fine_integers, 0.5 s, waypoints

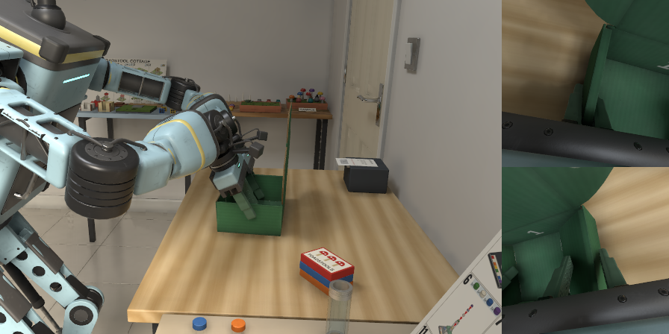R 567 -115 61, 47 12 -87, -13 -97 -20, 40. L 598 82 23, 52 -7 -85, -12 -99 0, 10. Base. Camera 527 -1040 437, 4 96 -29, 100 -3 2
56667,-11475,6059,-28776,2650,-7109,4029,59793,8189,2277,29846,-1834,8423,1005,0,0,0

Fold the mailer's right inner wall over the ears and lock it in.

56986,-11977,3342,-30569,2239,-8719,3991,59852,8041,1124,29890,-1727,8681,800,-7,-5,0
